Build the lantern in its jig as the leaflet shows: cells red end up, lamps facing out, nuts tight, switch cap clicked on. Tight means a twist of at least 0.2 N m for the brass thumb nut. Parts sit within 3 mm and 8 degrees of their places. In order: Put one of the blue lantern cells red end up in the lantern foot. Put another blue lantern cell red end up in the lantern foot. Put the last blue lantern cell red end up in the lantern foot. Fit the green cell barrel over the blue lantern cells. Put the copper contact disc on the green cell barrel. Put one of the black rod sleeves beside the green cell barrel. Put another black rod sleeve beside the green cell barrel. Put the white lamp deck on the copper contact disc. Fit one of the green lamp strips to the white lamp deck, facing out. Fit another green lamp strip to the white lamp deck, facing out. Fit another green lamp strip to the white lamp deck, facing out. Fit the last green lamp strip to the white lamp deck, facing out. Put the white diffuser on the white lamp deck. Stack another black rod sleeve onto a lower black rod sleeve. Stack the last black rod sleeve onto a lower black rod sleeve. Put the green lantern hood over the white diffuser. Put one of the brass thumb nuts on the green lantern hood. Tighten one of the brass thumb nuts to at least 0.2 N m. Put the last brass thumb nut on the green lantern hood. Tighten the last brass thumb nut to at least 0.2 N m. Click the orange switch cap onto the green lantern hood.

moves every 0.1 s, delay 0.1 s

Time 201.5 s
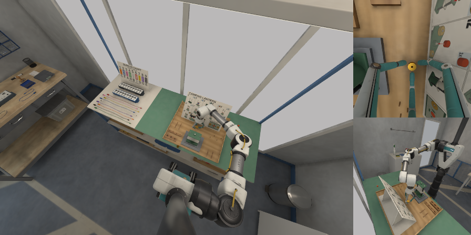C562 R545777374500600500581500558037t500475700i521513699m479512700e591681301

R499502499
hold
Rt500503500i498499500m503498500
Rt500506500i496498500m505497500
hold
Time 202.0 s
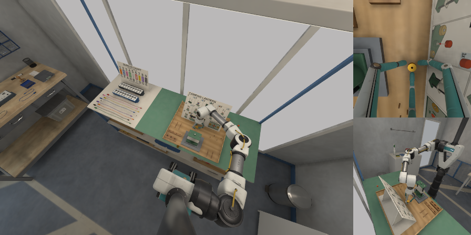C562 R545778374500600500582500558029t500479700i519511699m483510700e591681301

Rt500506500i496498500m505497500
Rt500506500i496498500m505497500
Rt500506500i496498500m505497500
Rt500500499i496497500m500500499
Rt500504498i497497499m505497498
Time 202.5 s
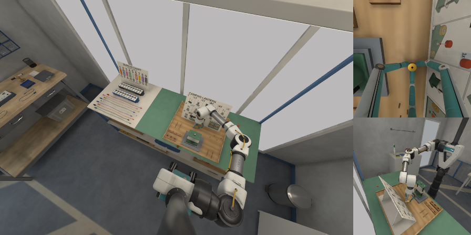C562 R545778374500600500582500558022t500483700i515510700m485509700e591681301

Rt500509497i492495497m511493496
Rt500510497i491495496m512493496
R499497499
R499491499m510492496
R499482500t500508498i491494497
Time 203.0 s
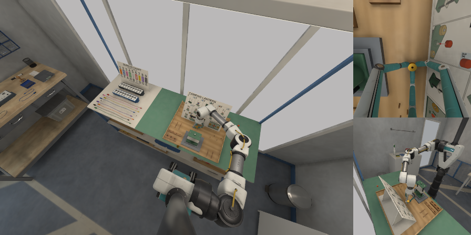C562 R545777373500600500582500558020t500485699i515509699m487509700e592681301

R499470500
R498460499500498500500
R496451496500492500500
R492446491499484500500
R489444485499479500500
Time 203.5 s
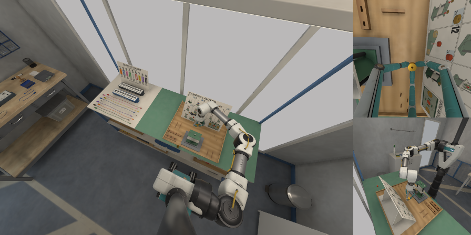C562 R544761372500600500577500564020t500484699i515509699m486508700e595673301

R485445480499476500500
R481448475500476500500
R478451471500476500500
R476454468499476500500
R474456466499476500500
